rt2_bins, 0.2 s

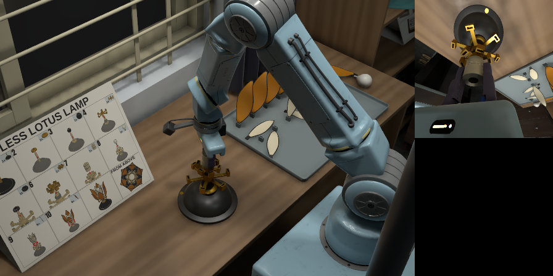R 476 38 169, 0 0 -100, 87 -49 0, 32. Base. Camera -205 781 1139, 50 -54 -67, -73 -69 2

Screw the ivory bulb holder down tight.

0 127 127 128 128 128 106 255 128 128 128
